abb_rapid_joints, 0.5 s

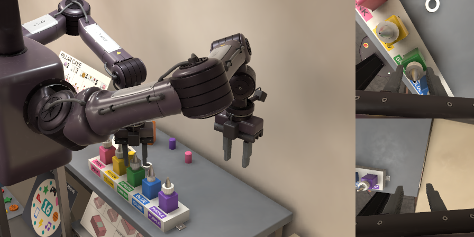R joints 133 56 -131 105 -81 21 119, 466 -322 247, 0 0 -100, 23 -97 0, 42. L joints 101 14 -111 108 -69 4 57, 383 8 112, 0 0 -100, 80 -60 0, 42. Torso joints 805. Base. Camera -328 -1072 920, 56 69 -46, 78 -63 0
T_ROB_R: MoveAbsJ [133.3,55.8,-130.6,104.8,-81.3,21.1,118.7], vmax, fine, tool0;
T_ROB_R: g_MoveTo 42.1;
T_ROB_L: MoveAbsJ [101.1,13.5,-111.0,108.5,-69.4,4.3,57.0], vmax, fine, tool0;
T_ROB_L: g_MoveTo 42.3;
Set_torso [805.3];
Set_base [0.0,0.0,0.0];

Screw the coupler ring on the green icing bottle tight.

T_ROB_R: MoveAbsJ [133.2,55.8,-130.6,104.8,-81.3,21.0,118.7], vmax, fine, tool0;
T_ROB_L: MoveAbsJ [99.6,14.0,-109.3,108.1,-71.2,3.6,114.9], vmax, fine, tool0;
T_ROB_L: g_MoveTo 24.3;
Set_base [-0.1,0.2,0.0];
